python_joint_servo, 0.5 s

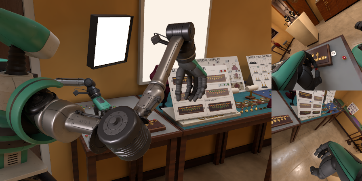R joints 126 85 -78 100 -88 102 -166, 419 -442 338, -19 0 -98, 98 0 -19, 36, tips 15 21 124, 21 72 125, 4 72 125, -12 73 122, -27 75 109. L joints 73 50 -73 102 102 -60 -46, 467 78 42, -1 -6 -100, -2 100 -6, 1, tips 18 -34 106, 19 -57 108, 7 -44 68, -10 -41 60, -21 -40 54. Torso joints 220. Base. Camera -219 -862 600, 67 67 -31, 71 -70 2
right.servo_j([2.194, 1.485, -1.369, 1.738, -1.534, 1.782, -2.891])
right.gripper.move(0.036)
right.move_thumb(0.015, 0.021, 0.124)
right.move_index(0.021, 0.072, 0.125)
right.move_middle(0.004, 0.072, 0.125)
right.move_ring(-0.012, 0.073, 0.122)
right.move_little(-0.027, 0.075, 0.109)
left.servo_j([1.276, 0.873, -1.268, 1.786, 1.781, -1.054, -0.807])
left.gripper.move(0.001)
left.move_thumb(0.018, -0.034, 0.106)
left.move_index(0.019, -0.057, 0.108)
left.move_middle(0.007, -0.044, 0.068)
left.move_ring(-0.010, -0.041, 0.060)
left.move_little(-0.021, -0.040, 0.054)
torso.move(0.220)
base.move(0.000, 0.000, 0.000)

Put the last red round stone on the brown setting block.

right.move_thumb(0.015, 0.020, 0.124)
right.move_index(0.021, 0.073, 0.125)
left.servo_j([1.297, 0.747, -1.311, 1.769, 1.690, -1.004, -0.682])
left.gripper.move(0.000)
left.move_thumb(0.018, -0.036, 0.105)
left.move_index(0.020, -0.053, 0.106)
left.move_middle(0.007, -0.045, 0.064)
left.move_ring(-0.010, -0.042, 0.058)
left.move_little(-0.021, -0.041, 0.052)
